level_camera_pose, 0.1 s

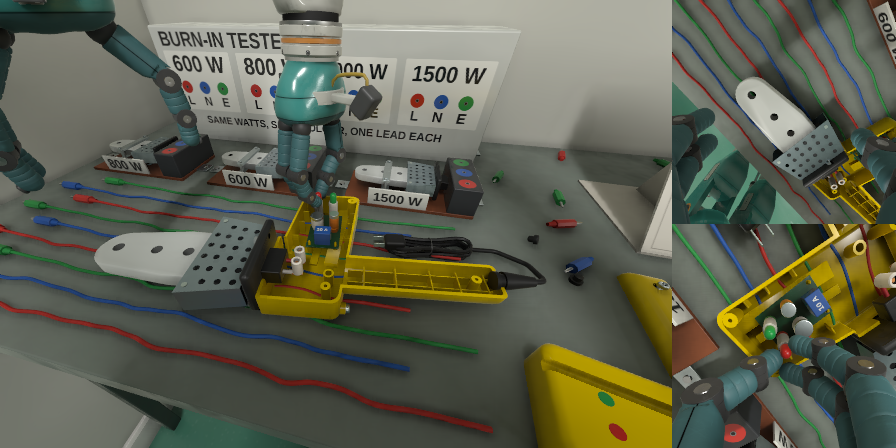R -27 186 292, -2 100 -9, -63 -8 -77, 0, tips 0 -10 145, 12 12 147, -12 3 144. L -204 100 230, 0 100 -1, 77 0 63, 110, tips 0 64 146, 12 -63 147, -12 -63 147. Base. Head 14 40. Camera 246, 0 64 77, 100 0 0
R493547323498600491437492423000t500500500i500500500m500500500 L449525307500600499577500563110t500500500i500500500m500500500 B500500500 E500500

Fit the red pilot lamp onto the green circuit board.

R493547323498600491437492423008t500495500i500504500m500506501 L449525307500600499577500563109i500499501
